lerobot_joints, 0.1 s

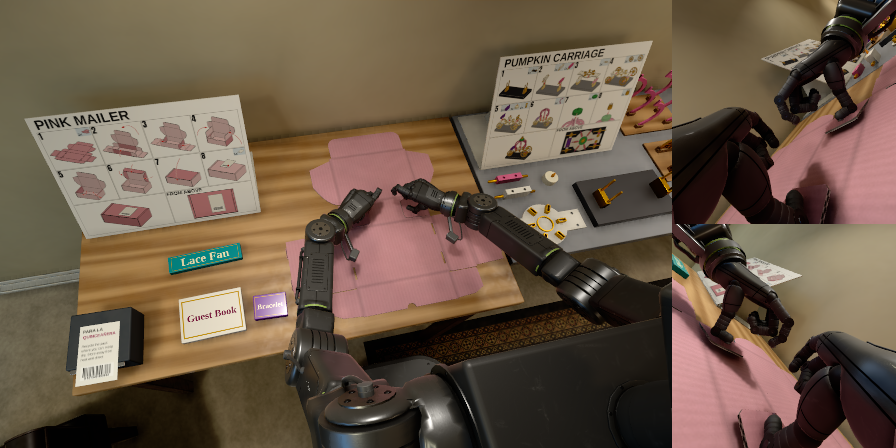R joints 23 15 -36 54 125 -33 -109, 559 -26 31, 37 49 -79, 48 63 61, 32, tips 12 9 91, 13 69 91, 5 37 62, -8 34 56, -18 33 50. L joints 18 9 -22 57 103 -37 -100, 558 51 31, 37 -49 -79, -48 63 -62, 31, tips 12 -9 91, 13 -69 91, 6 -37 63, -9 -33 55, -18 -33 50. Torso joints 810. Base. Camera 117 289 925, 41 -14 -90, -20 -98 6
{"right_j1.pos": 22.8, "right_j2.pos": 14.8, "right_j3.pos": -36.2, "right_j4.pos": 54.1, "right_j5.pos": 125.4, "right_j6.pos": -32.6, "right_j7.pos": -108.8, "right_grip.pos": 39, "right_thumb_x.pos": 11.8, "right_thumb_y.pos": 8.6, "right_thumb_z.pos": 90.9, "right_index_x.pos": 12.8, "right_index_y.pos": 69.0, "right_index_z.pos": 91.1, "right_middle_x.pos": 5.3, "right_middle_y.pos": 36.6, "right_middle_z.pos": 62.5, "right_ring_x.pos": -8.4, "right_ring_y.pos": 33.6, "right_ring_z.pos": 55.7, "right_little_x.pos": -18.0, "right_little_y.pos": 32.6, "right_little_z.pos": 50.4, "left_j1.pos": 18.4, "left_j2.pos": 8.5, "left_j3.pos": -21.6, "left_j4.pos": 57.0, "left_j5.pos": 102.5, "left_j6.pos": -37.1, "left_j7.pos": -100.0, "left_grip.pos": 39, "left_thumb_x.pos": 11.9, "left_thumb_y.pos": -9.1, "left_thumb_z.pos": 90.8, "left_index_x.pos": 12.8, "left_index_y.pos": -69.5, "left_index_z.pos": 91.2, "left_middle_x.pos": 5.5, "left_middle_y.pos": -37.0, "left_middle_z.pos": 62.5, "left_ring_x.pos": -8.6, "left_ring_y.pos": -33.4, "left_ring_z.pos": 55.4, "left_little_x.pos": -18.2, "left_little_y.pos": -33.2, "left_little_z.pos": 50.0, "t1.pos": 810.0, "forward.pos": 0.0, "left.pos": 0.0, "turn_left.pos": 0.0}

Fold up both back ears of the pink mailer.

{"right_j1.pos": 26.6, "right_j2.pos": 23.7, "right_j3.pos": -47.1, "right_j4.pos": 65.7, "right_j5.pos": 120.6, "right_j6.pos": -26.8, "right_j7.pos": -92.4, "right_grip.pos": 38, "right_thumb_x.pos": 12.8, "right_thumb_y.pos": 9.2, "right_thumb_z.pos": 90.0, "right_index_x.pos": 13.3, "right_index_y.pos": 69.3, "right_index_z.pos": 91.3, "right_middle_x.pos": 5.3, "right_middle_y.pos": 36.6, "right_middle_z.pos": 62.6, "right_ring_x.pos": -8.4, "right_ring_y.pos": 33.7, "right_ring_z.pos": 55.8, "right_little_x.pos": -17.6, "right_little_y.pos": 33.3, "right_little_z.pos": 50.2, "left_j1.pos": 19.6, "left_j2.pos": 15.7, "left_j3.pos": -29.2, "left_j4.pos": 68.1, "left_j5.pos": 93.4, "left_j6.pos": -35.4, "left_j7.pos": -80.7, "left_grip.pos": 39, "left_thumb_x.pos": 12.3, "left_thumb_y.pos": -9.1, "left_thumb_z.pos": 90.0, "left_index_x.pos": 12.8, "left_index_y.pos": -69.7, "left_index_z.pos": 91.0, "left_middle_x.pos": 5.5, "left_middle_y.pos": -37.0, "left_middle_z.pos": 62.5, "left_ring_x.pos": -8.6, "left_ring_y.pos": -33.5, "left_ring_z.pos": 56.0, "left_little_x.pos": -18.1, "left_little_y.pos": -33.2, "left_little_z.pos": 49.9, "t1.pos": 809.9, "forward.pos": 0.0, "left.pos": 0.0, "turn_left.pos": 0.0}
